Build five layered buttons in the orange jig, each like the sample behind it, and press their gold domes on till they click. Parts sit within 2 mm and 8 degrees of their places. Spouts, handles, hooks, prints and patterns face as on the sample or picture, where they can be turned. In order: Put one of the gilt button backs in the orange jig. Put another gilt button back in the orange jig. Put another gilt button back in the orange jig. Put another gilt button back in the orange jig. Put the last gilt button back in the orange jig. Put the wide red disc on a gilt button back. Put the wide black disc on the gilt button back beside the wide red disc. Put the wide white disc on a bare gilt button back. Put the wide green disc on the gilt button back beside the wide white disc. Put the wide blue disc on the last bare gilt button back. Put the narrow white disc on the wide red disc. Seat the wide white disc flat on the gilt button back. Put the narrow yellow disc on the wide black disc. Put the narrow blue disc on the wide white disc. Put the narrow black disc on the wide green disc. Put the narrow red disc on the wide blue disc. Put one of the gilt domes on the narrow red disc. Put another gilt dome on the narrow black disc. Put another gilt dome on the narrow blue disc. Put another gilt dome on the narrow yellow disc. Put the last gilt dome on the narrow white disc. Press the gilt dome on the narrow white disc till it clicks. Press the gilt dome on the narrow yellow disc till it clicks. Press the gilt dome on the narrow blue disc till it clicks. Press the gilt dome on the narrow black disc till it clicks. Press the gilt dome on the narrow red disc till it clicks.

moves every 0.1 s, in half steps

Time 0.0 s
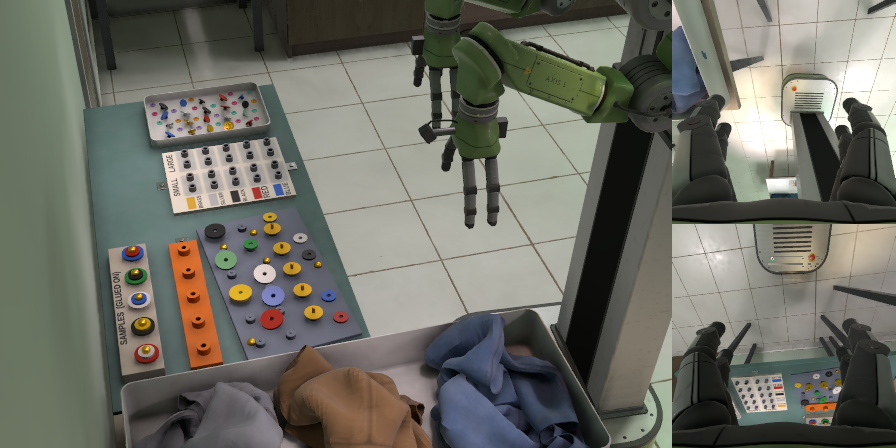C541 R548747624500600500516500401126t518426647i518574647m482574647r482426647e602712671 L555747557500600500484500599126t518574647i518426647m482426647r482574647e626710573

hold
R502500501
hold
hold
L502498501
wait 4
R497500500 L498500499t500499500i500501500m500501500r500499500
R478498505 L483500496500508500500t500494500i500506500m500506500r500494500
R454498512 L461500494500514500500t500488500i500512500m500512500r500488500
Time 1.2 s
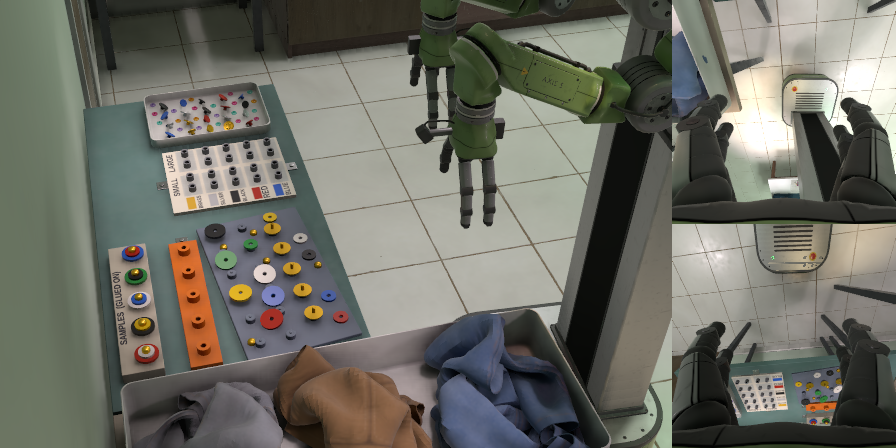C541 R545747625500600500516500401126t518426647i518574647m482574647r482426647e601712670 L553747557500600500487500599123t518570647i518430647m482430647r482570647e624710573

R427500526 L433502490500518500500t500489500i500511500m500511500r500489500e433510485
R407500543 L413504487500518500500t500491500i500511500m500511500r500489500e414512482
R401500559 L403506486500518503500t500494500i500511500m500511500r500489500e407510482
R406498569e472494490 L401504489500520503500t500495500i500511500m500511500r500489500e407508482
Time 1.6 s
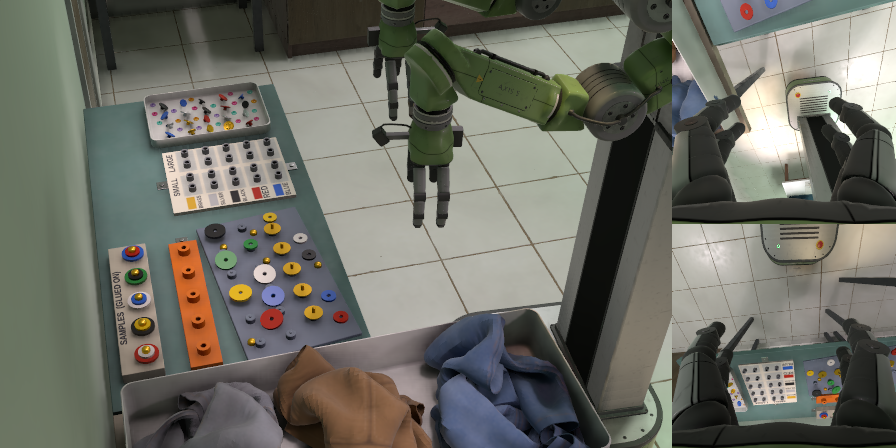C541 R526747634501600500516499401126t518426647i518574647m482574647r482426647e593711665 L535748554501600500500500600096t518557647i518445647m482445647r482555647e608712569

R418498580e454500494 L405506493499520502500t500495500i500511500m500511500r500489500e446504490
R427498588e471502497 L406504496499518502500t500493500i500511497m500511497r500489497e412496485
R438498596 L405506500499518502500t500492499i500511492m500511492r500489492e410494487
R447498601 L408506506500518503500t500492499i500512486m500512486r500488486e418488490
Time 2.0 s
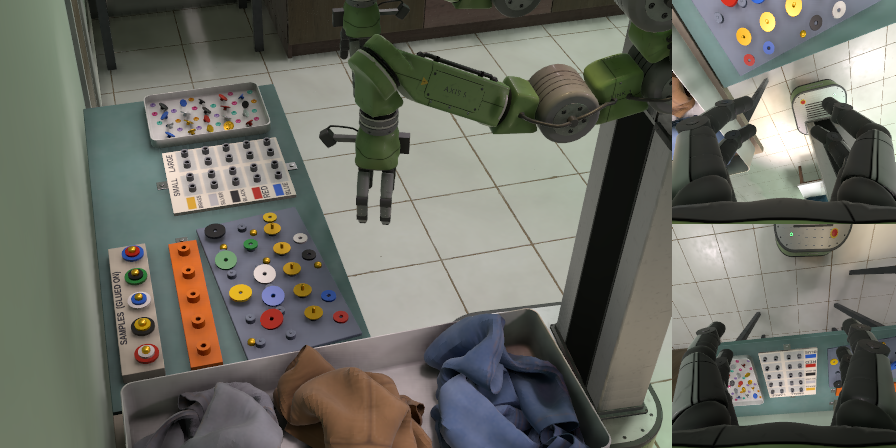C541 R511747652501600499516499401126t518426647i518574647m482574647r482426647e584709665 L515750553501600500514500599072t518548646i518461641m482461641r482539641e589710566

R458498607 L434514521500518503500t500491496i500512487m500512487r500488487e448494501
R469500611e471512520 L470520537500518503500t500491493i500511492m500511492r500489492e479502504
R484498613 L525520543500518503500t500491490i500504497m500504497r500496497
R493496615 L570514538500520503500t500488488i500503499m500503499r500497499
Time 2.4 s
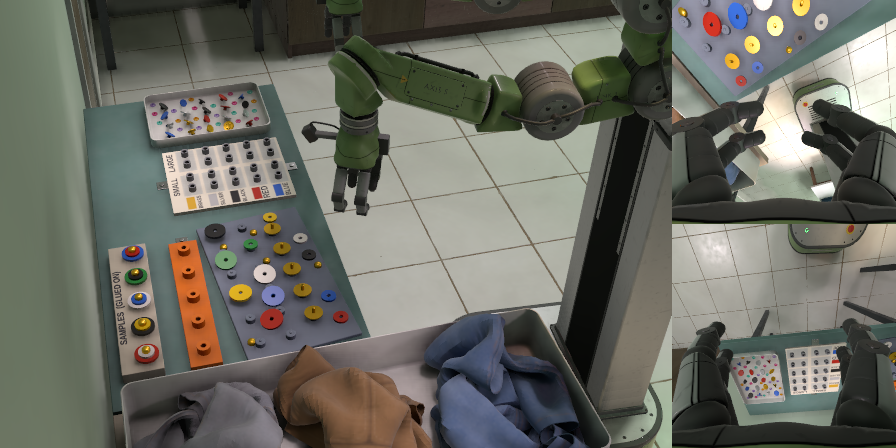C541 R505747672501600499516499401126t518426647i518574647m482574647r482426647e578709669 L510754559501600500525500597050t518538639i518472631m482472631r482528631e585710567

R504496616 L594508530500520503500t500490492i500504500m500504500r500497500
R514498614 L599508523500518500500t500492496
R523498611 L599508518500516500500t500499501i500502499m500502499r500497499
R530500606 L594508517501518498500t500500501i500510496m500510496r500490496
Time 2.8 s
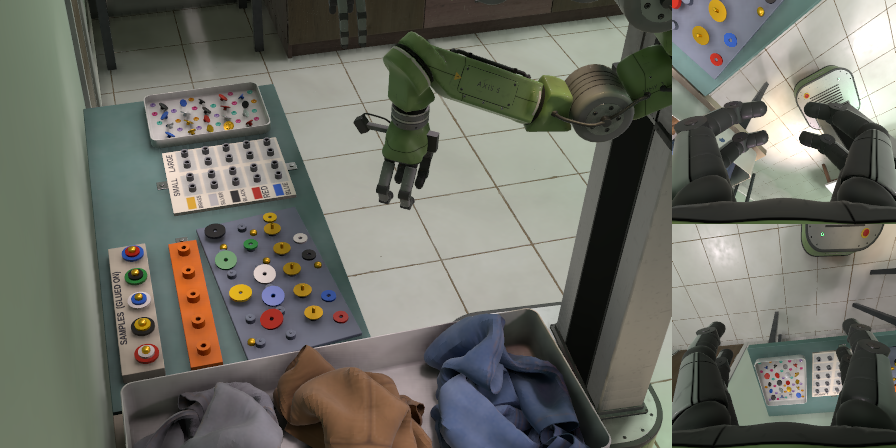C541 R507747696500600499516499401126t518426647i518574647m482574647r482426647e577708675 L530755565499600500537501593036t518527632i518475631m482475631r482525631e604713570

R532500585 L578504511500518497500t500502499i500501500m500501500r500499500
R529500559 L559502506500518497500t500497498i500499501m500499501r500501501
R519500528 L532502502i500495502m500495502r500504502
R509498508 L513502500501504498500
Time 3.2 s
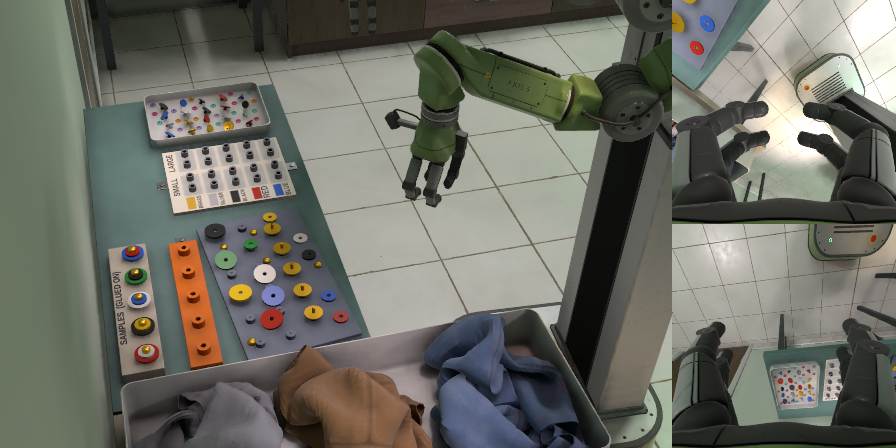C541 R513747710500600499516499401126t518426647i518574647m482574647r482426647e579707678 L542756567499600500548500588034t518526631i518476631m482476631r482524631e616713571

hold
hold
hold
hold
